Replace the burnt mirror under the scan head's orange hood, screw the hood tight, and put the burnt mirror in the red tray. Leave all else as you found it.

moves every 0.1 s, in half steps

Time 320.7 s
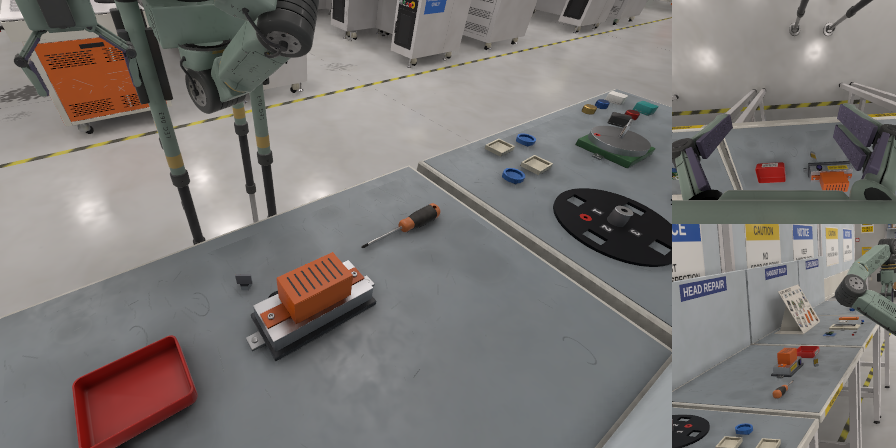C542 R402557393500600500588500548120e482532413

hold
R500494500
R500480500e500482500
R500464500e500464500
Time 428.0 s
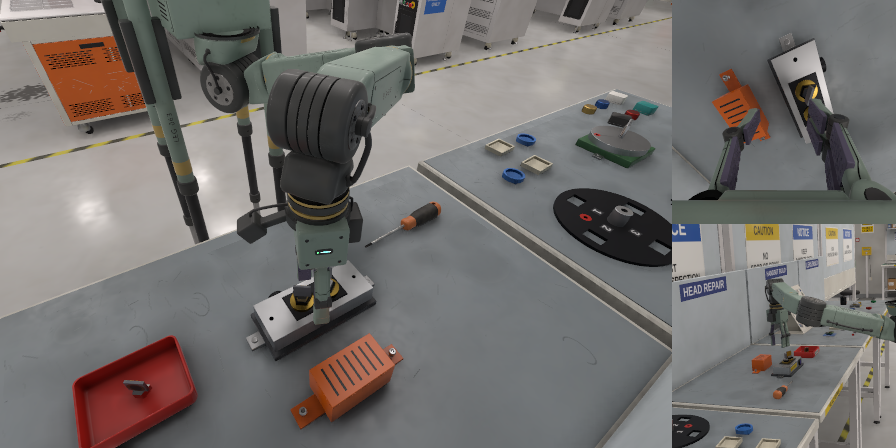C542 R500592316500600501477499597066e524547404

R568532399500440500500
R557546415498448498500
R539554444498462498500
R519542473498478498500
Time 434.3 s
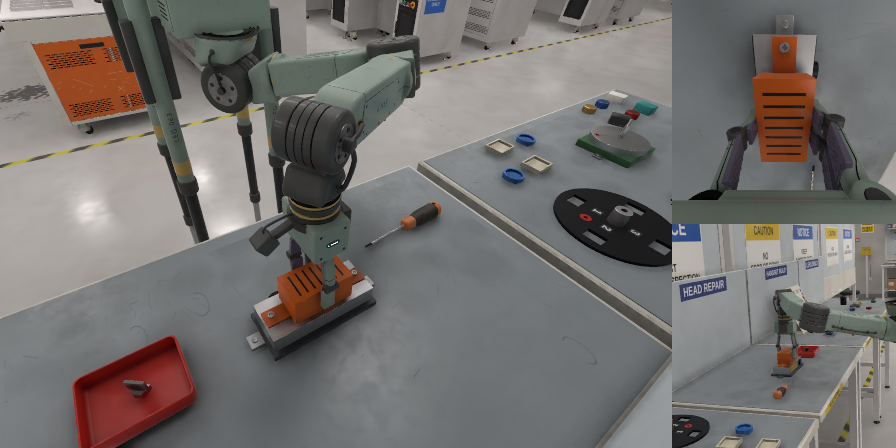C542 R497603331501600500445500583055e530550414

R498502500
hold
hold
R500502500498500502519
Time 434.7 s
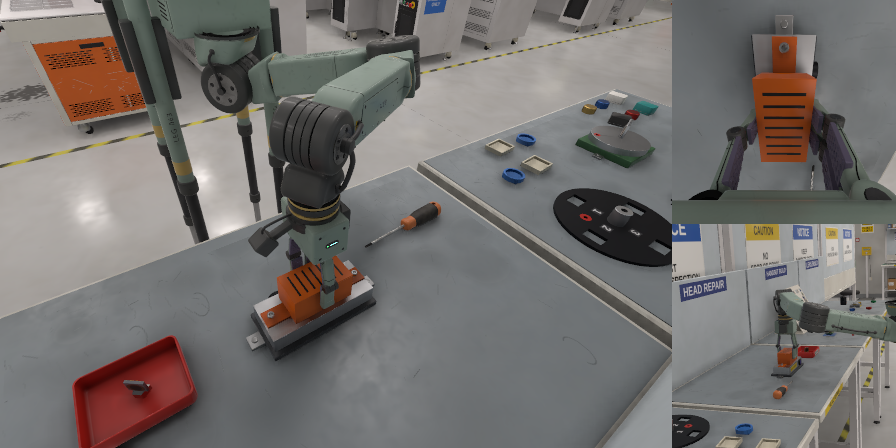C542 R497603331501600501445500583055e529550414

hold
hold
hold
hold
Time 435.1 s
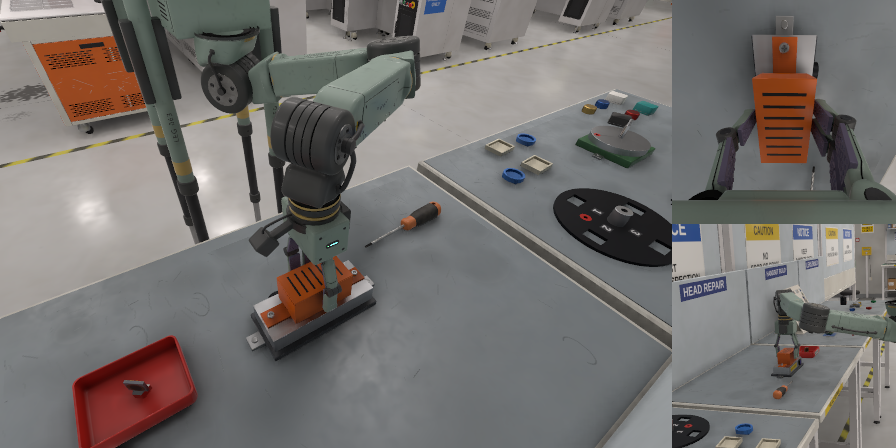C542 R497603331500600500445500583074e530551415

hold
R500486500
R500462500
R500450502500494500476
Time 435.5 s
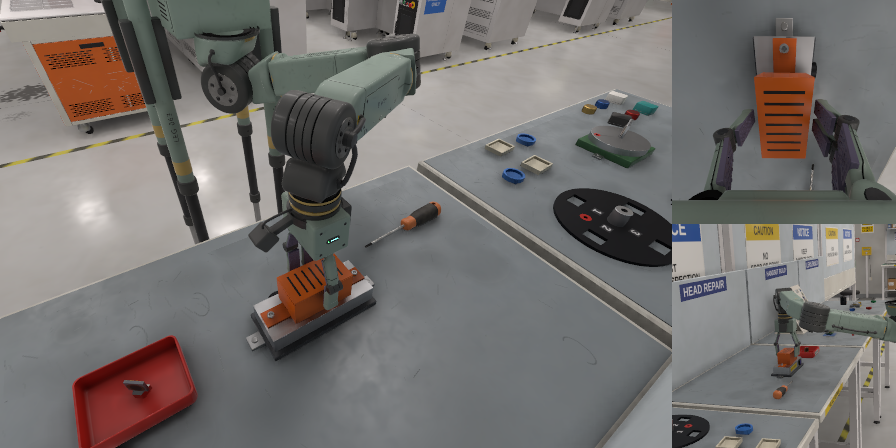C542 R497600331500600500445500583074e529549415

R503456505500484502500
R512472512499464504500
R526480523497442506500
R539484540497420507500
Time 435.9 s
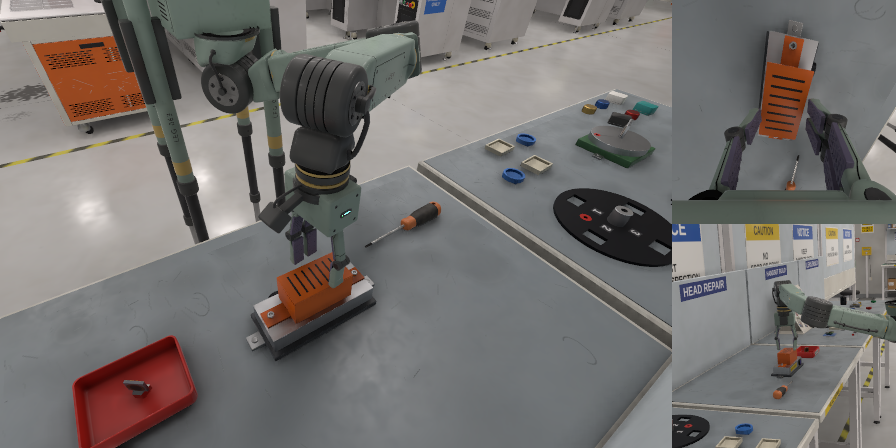C542 R499593333498600498426500568054e530545419

R554490557496404511500
R566494570497396514500
R573498575501396516500
R578502580503394517500
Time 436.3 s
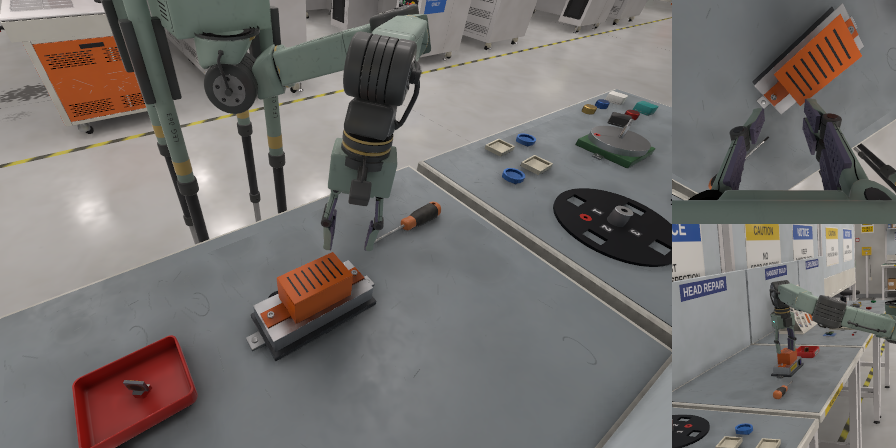C542 R512592347492599493400492503050e533543440

R576506580503396517500
R578508582504394519500
R580510583506394522500
R578514582510396524500
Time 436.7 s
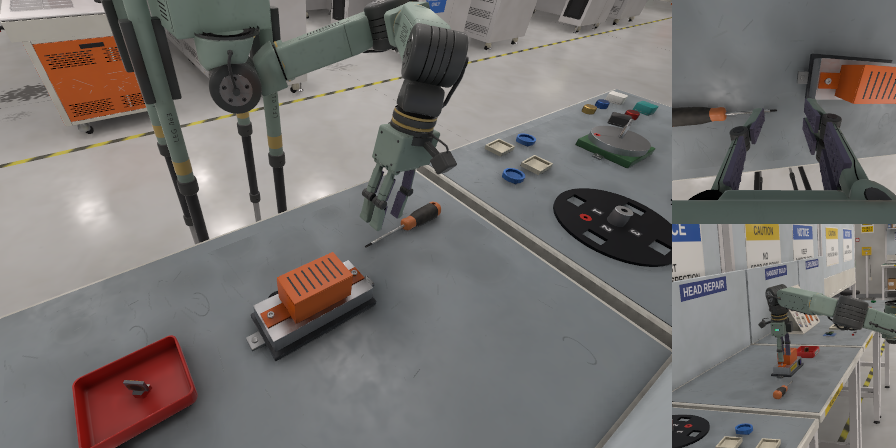C542 R528593364486598486427480435050e531542462

R578518582512396525500
R575520578512398525500
R575524578513396527500
R564526567515402527500
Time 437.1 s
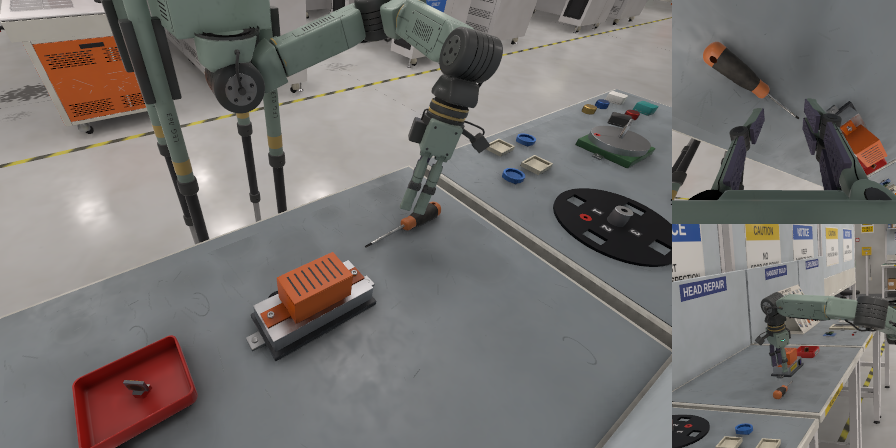C542 R543597380479596481494479402050e527541477

R556530560515406527500
R541530542514420523500
R525528527511440518500
R514520513508462512500
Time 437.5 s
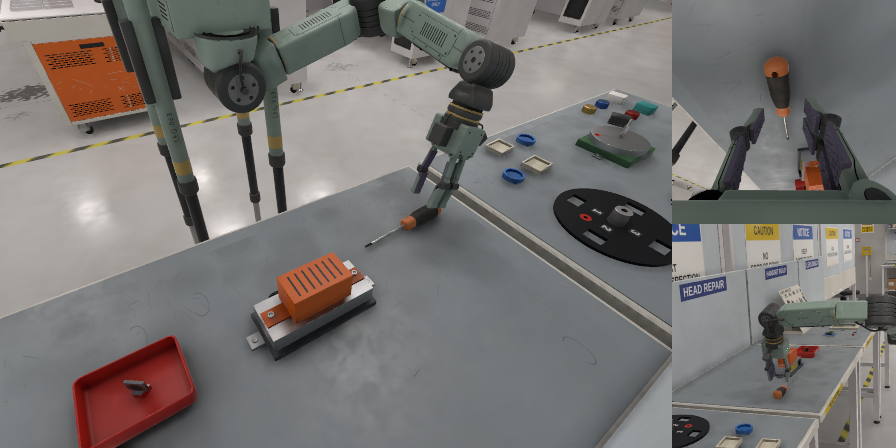C542 R552603390475594477551492414050e524541483

R503510505
hold
hold
hold
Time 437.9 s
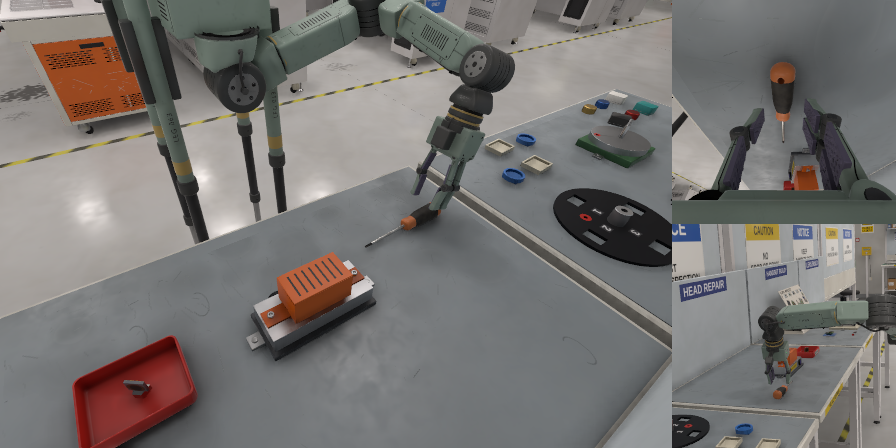C542 R553604390475594476557495418050e524541483

R500518498500500500500
R500538498500498500500
R500548500
R500542502
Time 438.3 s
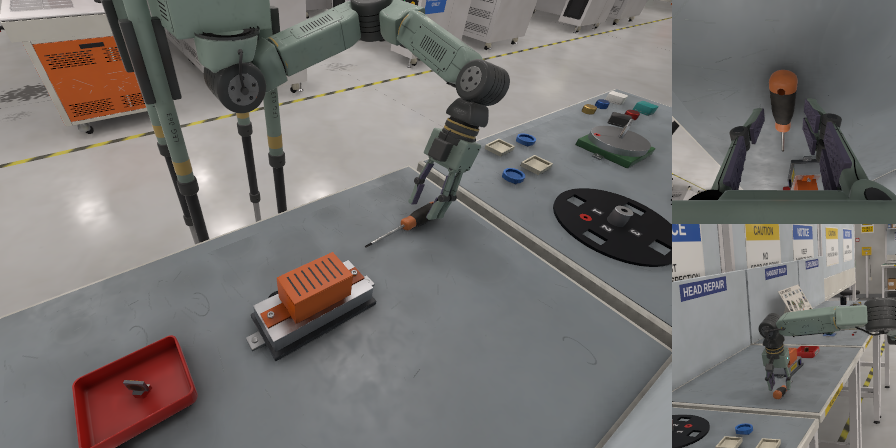C542 R553611390475594476557495418050e525543483

R500532500
R500524500
R500514500
R500504500
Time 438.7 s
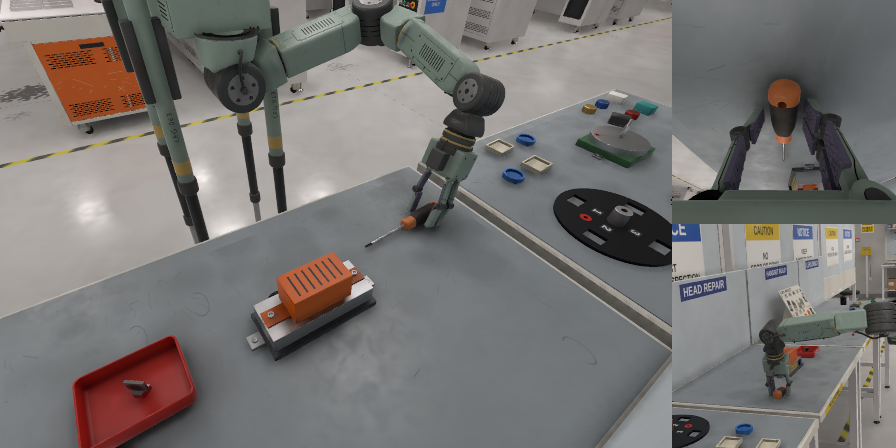C542 R553616390475594476557495418050e525545483

hold
R500500500500500500460
R500500500500500500460
R500500500500500500460
R500500500500500500460
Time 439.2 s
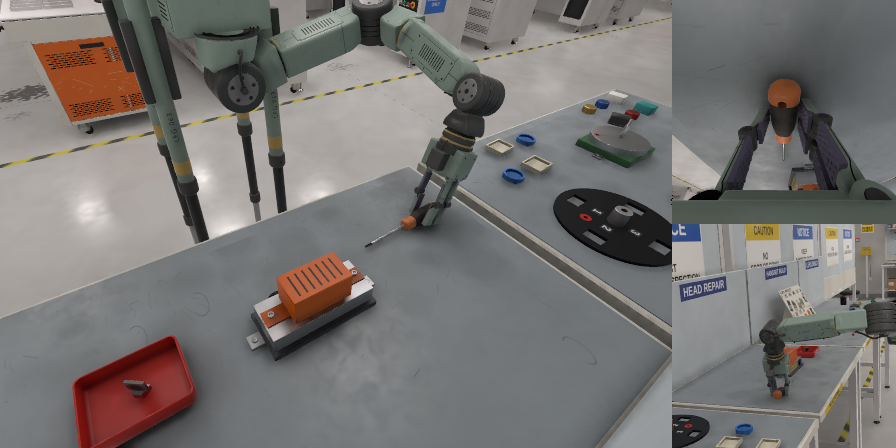C542 R553616390475594476557495418033e525545483

R500500500500500500463
hold
hold
hold
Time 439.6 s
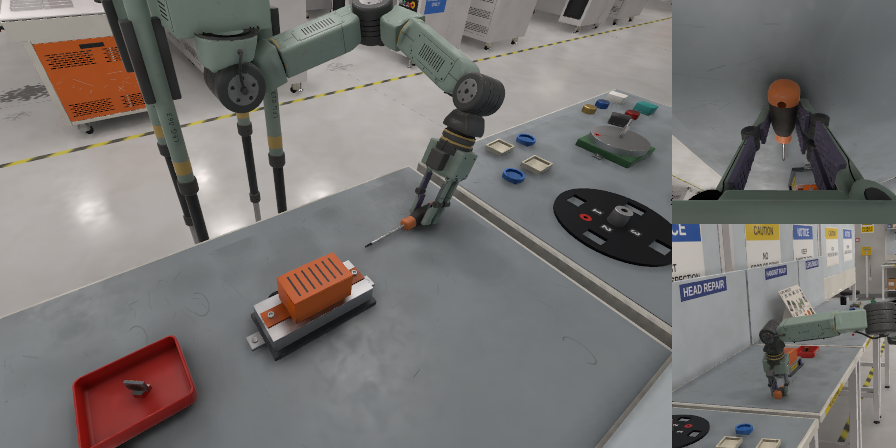C542 R553616390475594476557495418032e525545483

hold
hold
R498478500498502500500
R496454497496506499500
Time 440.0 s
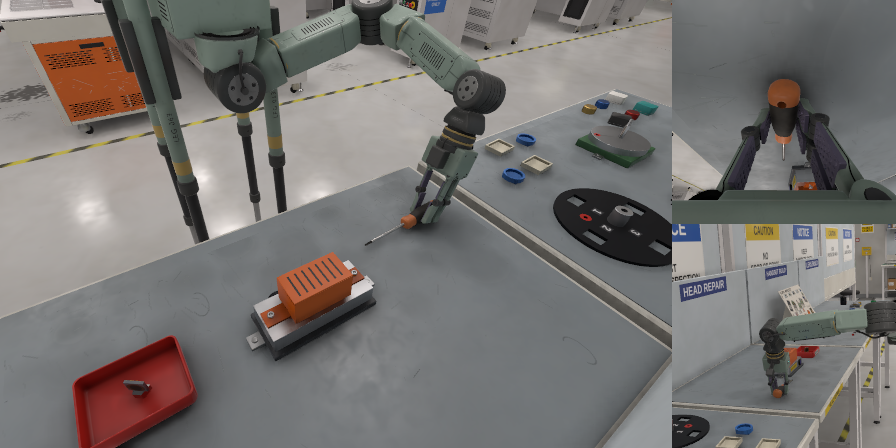C542 R553613390475594476557494418032e525545483

R492436490484518497500
R481432480472532497500
R464428465456548494500
R447424449445558489500
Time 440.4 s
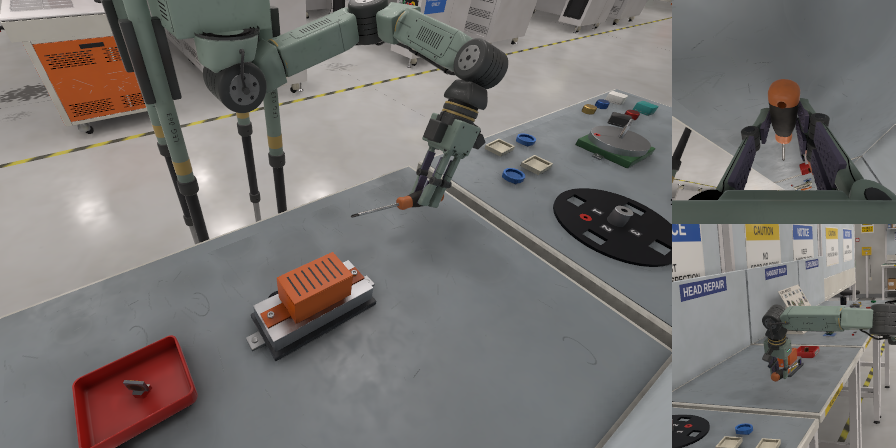C542 R547599385471588462533472410032e524546487

R433424436438562484500
R426428429434560481500
R421436424433556477500
R416440419432554471500
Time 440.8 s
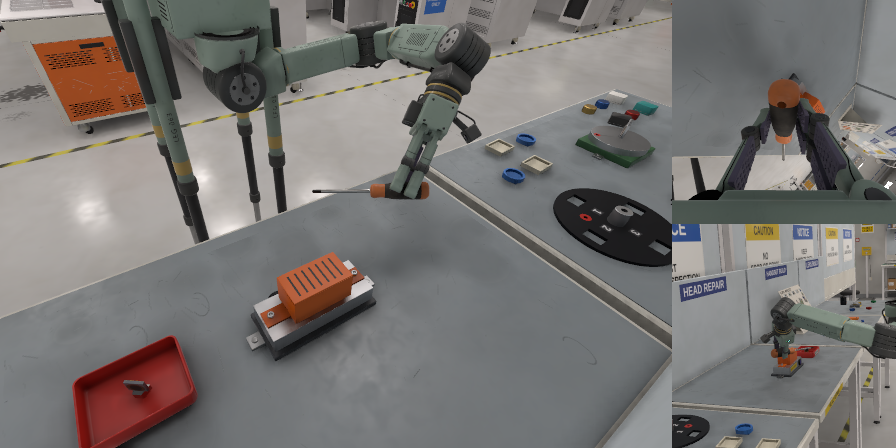C542 R532584370462570440489432428032e526561490

R414444418433550465500
R412448416434548461500
R411450414433546457500
R410454416438542453500
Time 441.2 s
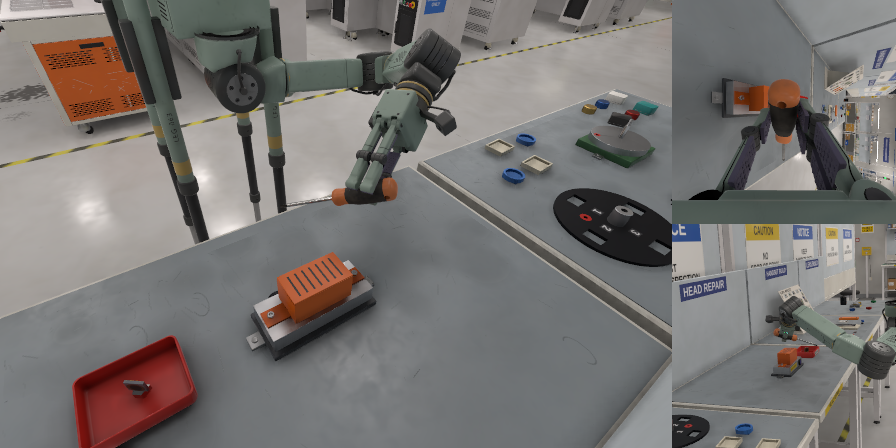C542 R514574352457551425449418474032e530576483

R408458415441540448500e524552429
R407462413444538442500e525536415
R407468411449538435500
R412474416454536432500
